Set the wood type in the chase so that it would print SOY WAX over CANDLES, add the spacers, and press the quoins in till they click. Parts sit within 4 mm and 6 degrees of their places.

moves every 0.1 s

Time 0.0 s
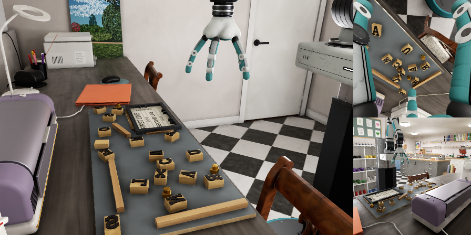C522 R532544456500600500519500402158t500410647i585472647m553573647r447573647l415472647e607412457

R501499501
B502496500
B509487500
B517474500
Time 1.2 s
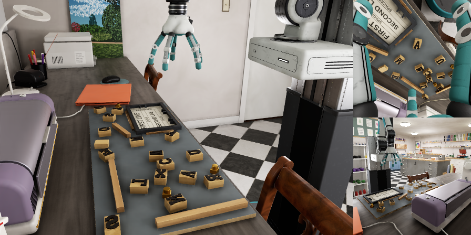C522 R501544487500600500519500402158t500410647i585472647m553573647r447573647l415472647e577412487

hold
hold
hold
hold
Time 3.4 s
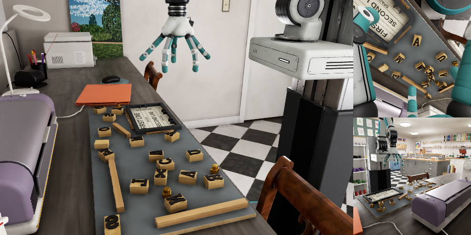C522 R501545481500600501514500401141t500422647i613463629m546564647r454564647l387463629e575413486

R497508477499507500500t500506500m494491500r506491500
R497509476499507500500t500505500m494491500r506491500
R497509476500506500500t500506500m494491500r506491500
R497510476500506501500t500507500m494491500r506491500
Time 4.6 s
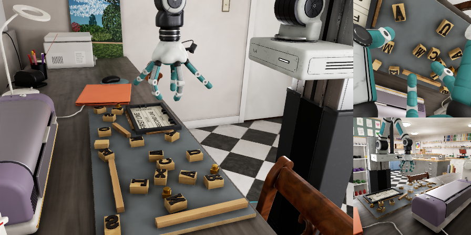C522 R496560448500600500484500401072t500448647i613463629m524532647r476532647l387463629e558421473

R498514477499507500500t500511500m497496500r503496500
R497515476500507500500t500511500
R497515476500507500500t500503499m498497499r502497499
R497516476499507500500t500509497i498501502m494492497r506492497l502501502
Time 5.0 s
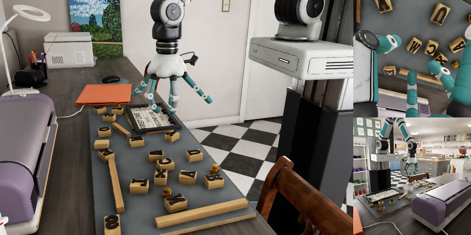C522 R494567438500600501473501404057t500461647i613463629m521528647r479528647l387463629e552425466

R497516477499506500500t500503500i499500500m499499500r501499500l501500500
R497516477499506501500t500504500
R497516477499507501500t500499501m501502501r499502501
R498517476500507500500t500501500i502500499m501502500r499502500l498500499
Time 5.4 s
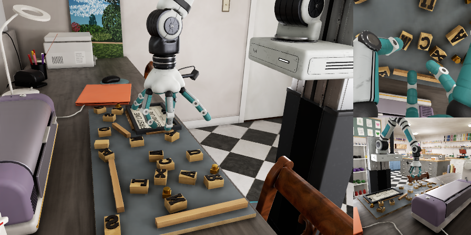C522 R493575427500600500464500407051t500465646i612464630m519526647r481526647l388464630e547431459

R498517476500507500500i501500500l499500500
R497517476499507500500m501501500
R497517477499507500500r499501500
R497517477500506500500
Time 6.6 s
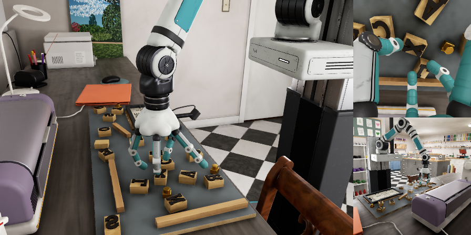C522 R489592404500600500444500417053t500465646i613464629m520527646r480528646l387464629e539449443

hold
hold
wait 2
R501498502
hold
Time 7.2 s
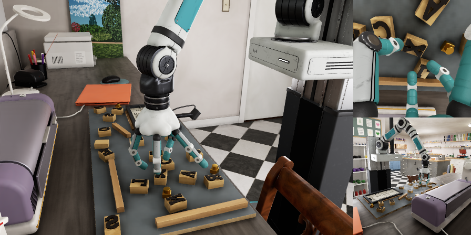C522 R489592404500600500444500417053t500465646i613464629m520527646r480528646l387464629e539448443

hold
hold
R500510502499501500500
R500520502m499499500r501499500
R500519502t500504500m497496500r503496500
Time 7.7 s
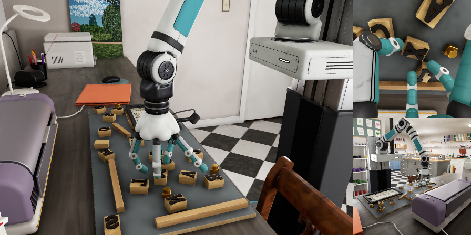C522 R489596405500600500443500418053t500465646i613464629m520527646r480528646l387464629e537451442

R500510501500500500500
Rm497496500r503496500
Rt500504500r502497500
R501499501t500501499r501499499
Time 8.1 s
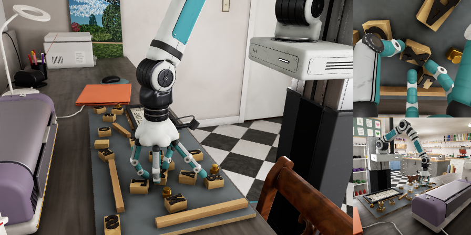C522 R489599405500600500443500418044t500469646i613464629m517524647r483524646l387464629e536453441

Ri498501502l502501502
R500498501t500502500i497501503m498497499r501499500l503501503
R501494501t500503500r501499500
R501488501i497501502m499497499l503501502
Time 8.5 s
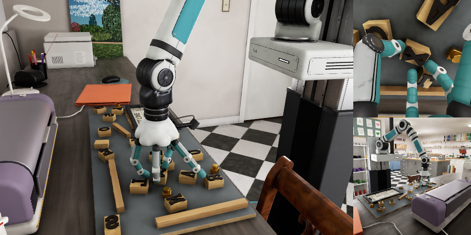C522 R489598405500600500443500418042t500469647i610464632m516524647r484523646l390464632e537453442

R501481501
R500478503500501500500i499500501l501500501
R498481510500505500500i497501502l503501502
R496487521500509500500
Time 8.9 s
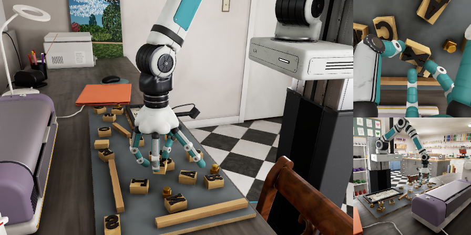C522 R489590406500600500441500419042t500470647i609465633m517524647r484522646l392465633e539447444

R494490535500514500500
R492490546500519499500
R490490554500523500500
R489492557500525500500
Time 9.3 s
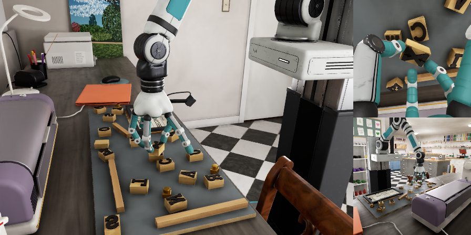C522 R485587424500600499421500438042t500470647i605466635m517524647r484522646l395466635e538441455

R489496559501526500500
R488499559501526500500
R489502559500526500500
R489504559500525500500
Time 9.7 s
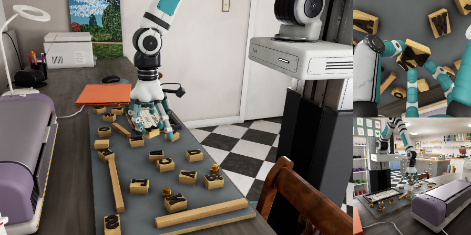C522 R480586449500600499404500473042t500470647i605466635m517524647r484522646l395466635e534439468

R489506559501525500500
R489507558501525500500
R490507553501523500500
R492507546501520500500
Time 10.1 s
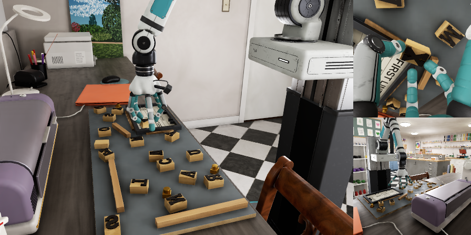C522 R475589474501600499400501510042t500470647i605466635m517524647r484522646l395466635e530441480

R494505533501514501500
R496502521500509501500
R499500511500505500500
hold
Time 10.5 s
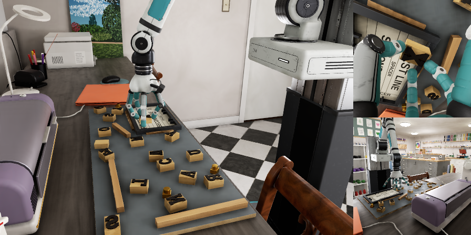C522 R473591484500600499403501525042t500470647i605466635m517524647r484522646l395466635e528442486

hold
hold
hold
R500507499500498500500
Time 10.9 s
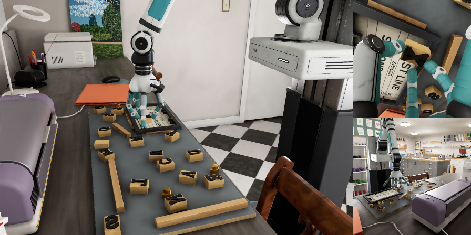C522 R473591484501600500403501525042t500470647i605466635m517524647r484522646l395466635e528442486

R499514498500496500500
R499515498m500496499
R500511499m500497499
R500506499t500501500m500499500
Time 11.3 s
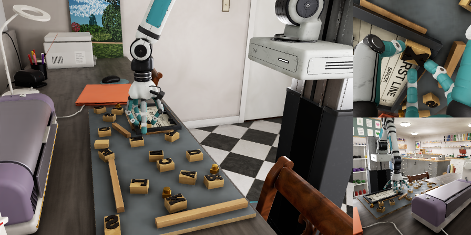C522 R473597483501600500402501522042t500470647i605466635m517523647r484522646l395466635e525447485

R500503499t500499500m500501500
Rr499501500
Rt500499500m501501500
Rt500499500m501502500r499502500
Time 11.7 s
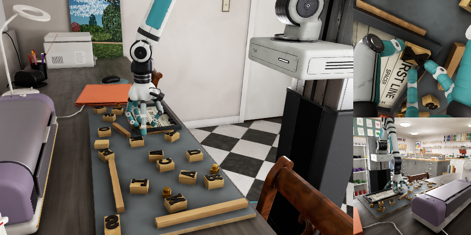C522 R472598483501600500402501522043t500468647i605466635m517524647r484523646l395466635e524448485

Rt500497500m502503500r498503500
Rm502504500
Rt500499500m502503500
R501498500m502503500
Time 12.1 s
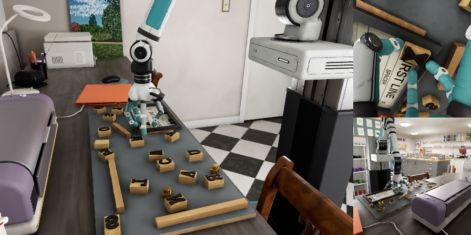C522 R472598483501600500402501522049t500466647i605466635m519527646r482525646l395466635e524448485

R501491500t500500499m502503501r499501500
R501485499t500499500i503499498m501502500r499502500l497499498
R505486493500501501500t500499500i505498496m501500500r498502500l495498496
R509489484500503500500i506498495m500499500l494498495
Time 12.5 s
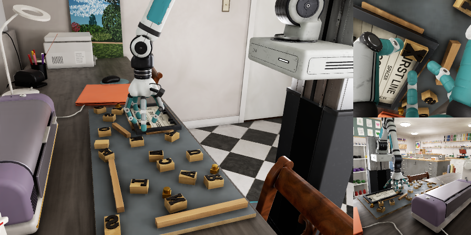C522 R473593482500600500403500523053t500466647i607465634m520529647r481527646l393465634e527444484

R514491473500506500500i505498496r499501501l495498496
R518490463500508500500
R523491456500509500500
R524492453500510500500
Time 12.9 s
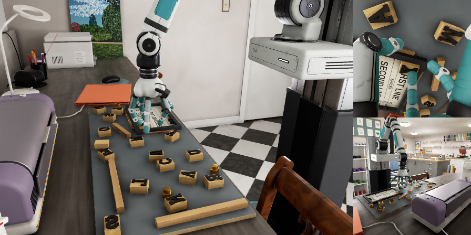C522 R480590466500600500406500533053t500465647i613463629m520528647r480528647l387463629e532439476

R525495452499510500500
R525498452499510500500
R524500453499510500500
R524501452499510500500i500500499
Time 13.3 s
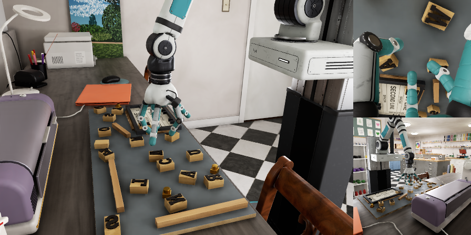C522 R491589445500600500412500547053t500465647i612463630m520528647r480528647l388463630e537437464

R524503452499510500500l500500499
R525505453500510500500i501500499
R525506453500510500500i504499496l499500499
R524506453499510500500i504499496l496499496
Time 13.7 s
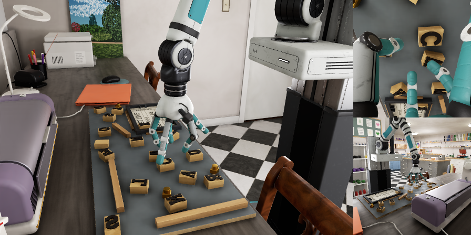C522 R501591424499600501420499560053t500465647i610464632m520528647r480528647l390464632e542439451

R522506458499509499500l496499496
R519505464499507499500i503499497
R514504474499505500500i502499498
R509502483499504500500l498499498
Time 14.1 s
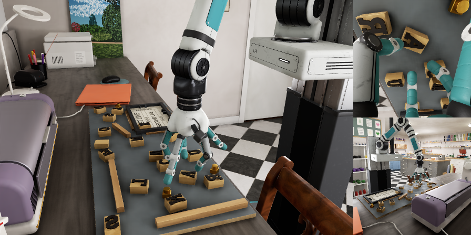C522 R509594408500600501427499569053t500465647i611464631m520528647r480528647l390464631e546442442

R505501493499502500500i503499497
hold
Ri502499498l497499497
hold
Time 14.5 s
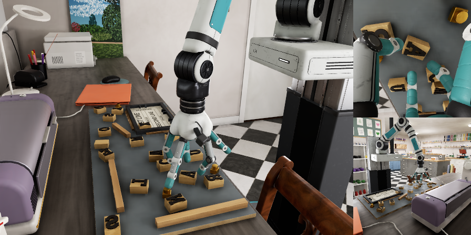C522 R510594406500600500429500570053t500465647i612463630m520528647r480528647l389464631e547443441

hold
R500504501
R500509501t500502500m499498500r501498500l498500498
R500510501t500505500m497495500r503495500
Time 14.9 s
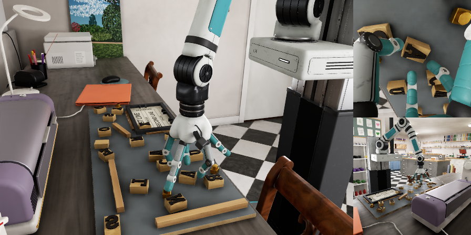C522 R510597406500600500428500570052t500466647i613463629m520528647r480527647l389464631e546444440

R500507501t500505500
Rt500503500m499498500r501498500l498499498
R501500501t500503499i499501501m498498499r502498499l499499499
Ri497501502l500499500
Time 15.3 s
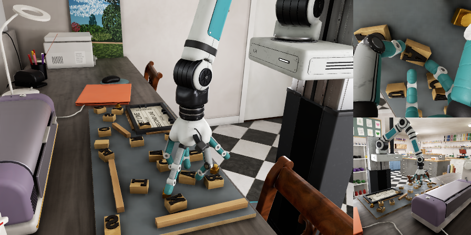C522 R510599406500600500428500570044t500470647i612463630m518525647r483524647l389464631e545446439

Rt500503499i497501503m498497499r502498499l501500501
R500498501i498501502l502501502
R500493501
R501487501
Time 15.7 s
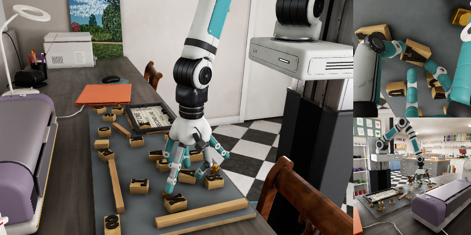C522 R510597406500600500428500570042t500471646i609465633m517525647r484522646l391465633e545445439

R501481501
R500479503
R496483510500498500500
R492488520500496500500
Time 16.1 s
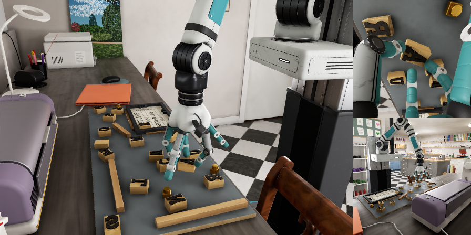C522 R509590408500600500427500568042t500471646i609465633m517525647r484522646l391465633e548440443

R486490532500495500500
R482490542500493500500
R479491550500492500500
R477492554501491500500
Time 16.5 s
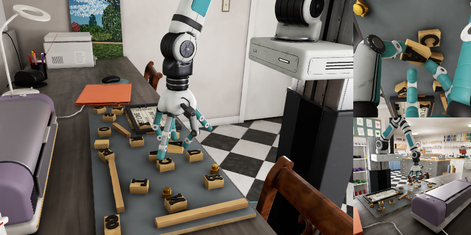C522 R500586427500600499420500560042t500471646i609465633m517525647r484522646l391465633e545436453

R476495555501490500500
R476497555500490500500
R475499555500491500500
R475501555501491500500
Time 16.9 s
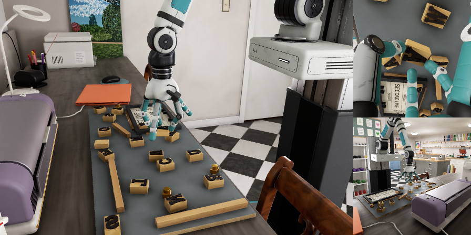C522 R489585450500600499412501548042t500471646i609465633m517525647r484522646l391465633e539435466

R476504555501491501500
R476505555501491501500
R476505555501490500500
R477506554501490500500
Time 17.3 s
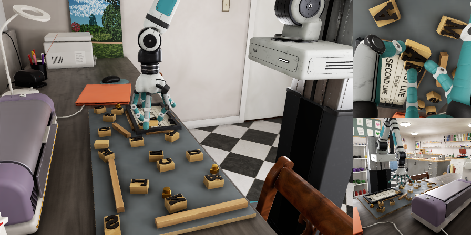C522 R479588474500600500406501535042t500471646i609465633m517525647r484522646l391465633e533438479

R478507549500492501500
R481506543500493501500m500496499
R487504531501495500500
R492502520501497500500
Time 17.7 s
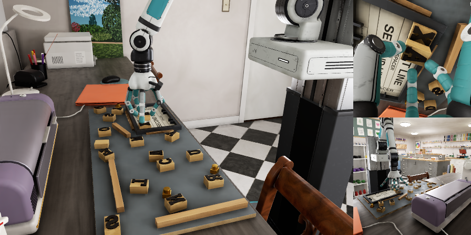C522 R471590490501600500403501526042t500471646i609465633m518524647r484522646l391465633e528442489

R497501509
R499499503
hold
R501499500
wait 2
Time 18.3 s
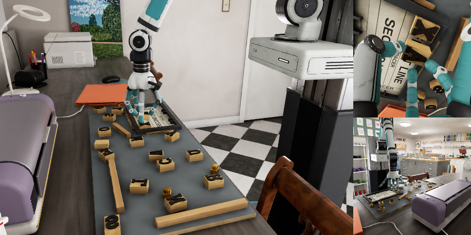C522 R471591492500600500403500525042t500471647i609465633m518524647r484522646l391465633e528443490

Rm498497499
R501499499
hold
hold
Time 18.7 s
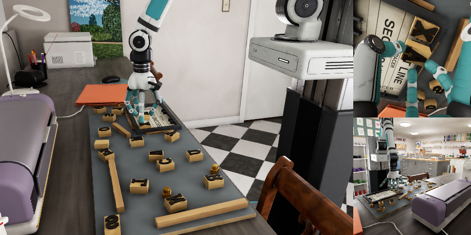C522 R471591491500600500403500525042t500471647i609465633m518524647r484522646l391465633e528443490

hold
R501507500500499501500
R501515500500498501500
R500515500
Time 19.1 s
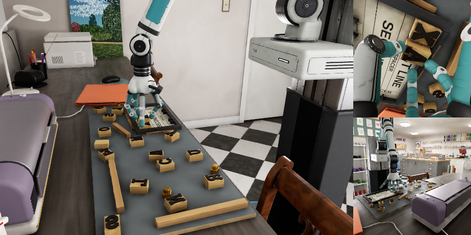C522 R471595491500600500403500524042t500471647i609465633m518524647r484522646l391465633e526445490

R500511500m499498499
R500507499500500500500t500501500m500499500
R500504498t500499500m501500500
Rm501501500r499501500
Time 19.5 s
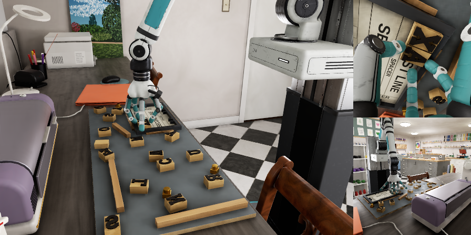C522 R470598490500600500403500524043t500470647i609465633m518525647r484522646l391465633e524448489

Rt500499500
Rt500499500m501502500r499502500
Rt500497500m502503500r498503500
hold
Ri501500499r498503500l499500499
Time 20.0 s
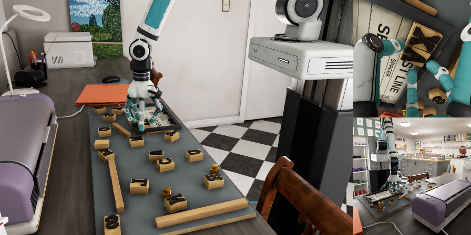C522 R470598490500600500403500524049t500467647i609465633m520527647r482525646l391465633e524448489

R501497501i502499498l498499498
R501491501i503499497m499500500l497499497
R501486499500499500500r499501501
R503486492500497500500
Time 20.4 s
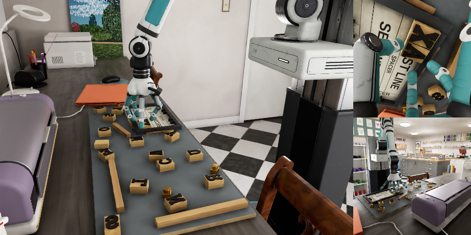C522 R470595490500600500403500523051t500466647i609465633m520528647r481526646l391465633e525446489

R506488482500495500500i504499496m500499500l496499496
R510489469500491500500
R512489459500487500500
R514490452500485500500
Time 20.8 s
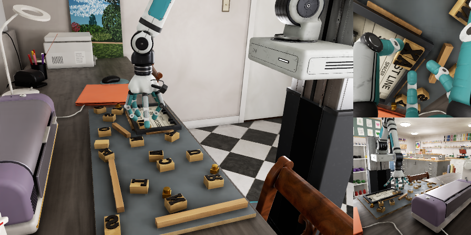C522 R474590478499600500401499510051t500466647i609465633m520527647r480527647l391465632e529441482

R515493448499484500500
R516498447499484499500
R516502447500484499500
R515506447500484500500
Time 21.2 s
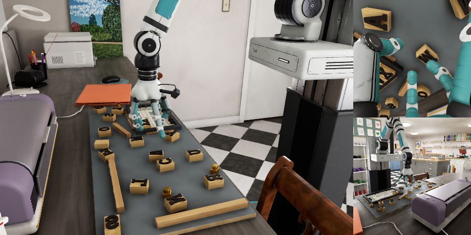C522 R480589455500600501401500486051t500466647i609465633m520527647r480527647l391465632e533440470

R515508448499484500500
R514508453499485500500
R512507460499487500500
R509505471499491500500
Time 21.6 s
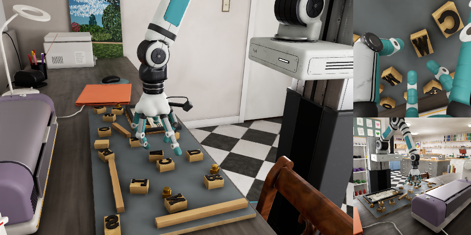C522 R486593434500600501406500465051t500466647i609465633m520527647r480527647l391465632e534443457

R506503481499494500500
R503501491
hold
hold
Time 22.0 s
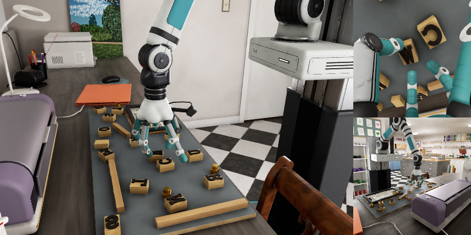C522 R487594428500600500408500460051t500466647i609465633m520527647r480527647l391465632e535445454

hold
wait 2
R500499502
hold
hold
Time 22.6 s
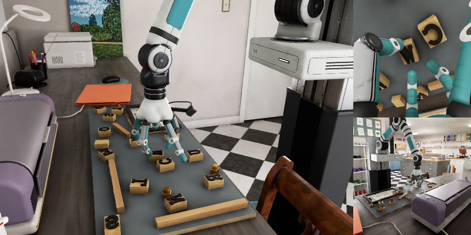C522 R487594429500600500408500460051t500466647i609465633m520527647r480527647l391465632e535445455

hold
R501505501500499500500
R501511501t500502500i504498496m498498500r501498500
R501511501t500505500m496495500r503495500
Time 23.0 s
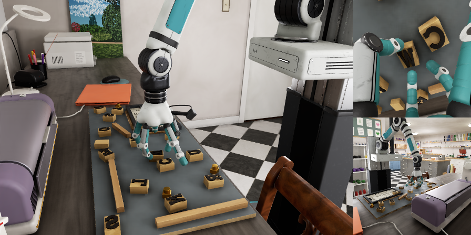C522 R487597429500600500409500459049t500467647i609465632m519526647r481526647l391465632e534446454

R501507501t500505500
R501503501t500501500i503499497m499499500r501499500
Rt500503499i501500499m498498499r502498499l498499498
R501499501i499500500l499499499
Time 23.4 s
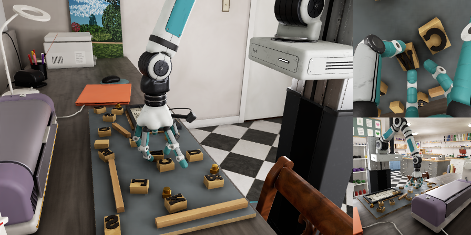C522 R487599429500600500409500459042t500471647i610464632m516523647r483524647l391465633e533448453

Rt500504499i499500501m498497499r502497499l500499500
hold
R501494501i501500499l501500500
R501487501r502496499l501501501
